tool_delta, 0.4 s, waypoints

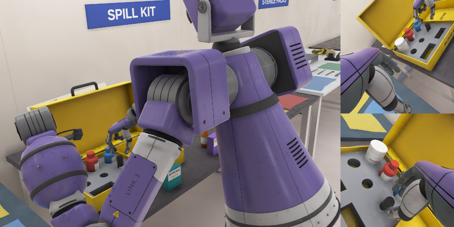R -207 536 1078, -4 100 0, -97 -4 26, 35, tips 15 22 124, 24 71 126, 6 71 125, -10 40 66. L -312 442 728, 0 100 0, 34 0 -94, 72, tips 15 -3 124, 24 -88 125, 6 -91 125, -10 -40 66. Base. Camera 649, -1 35 94, 100 4 0

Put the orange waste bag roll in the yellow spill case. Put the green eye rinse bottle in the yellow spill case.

R464468463501500507515t500492500i500508500m500508500r500500500 L537476518500500514469t500484500i500513500m500516500r500500500
